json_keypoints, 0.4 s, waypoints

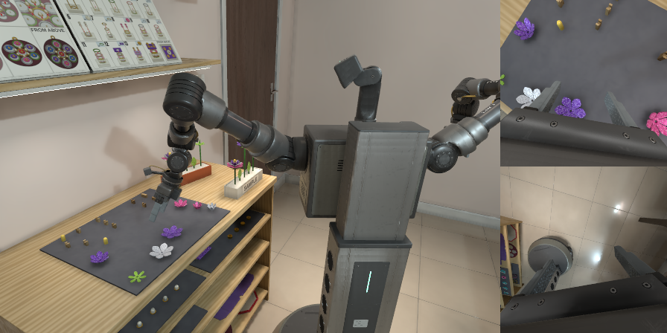R 361 -520 184, 0 0 -100, 0 -100 0, 110. L 36 681 73, -14 41 -90, 98 -8 -19, 82. Base. Camera -932 370 654, 92 -1 -38, -1 -100 1
{"right": {"points": [361.1, -520.0, 303.7, 361.1, -454.9, 183.8, 361.0, -584.9, 183.7]}, "left": {"points": [53.2, 631.6, 181.0, 86.2, 676.5, 63.0, -13.9, 684.6, 82.5]}, "base": [0.0, 0.0, 0.000]}

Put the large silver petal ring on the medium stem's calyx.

{"right": {"points": [360.9, -520.1, 303.7, 360.9, -455.1, 183.7, 360.8, -585.1, 183.7]}, "left": {"points": [-101.2, 581.2, 162.9, -49.1, 636.1, 56.6, -151.4, 638.2, 56.9]}}
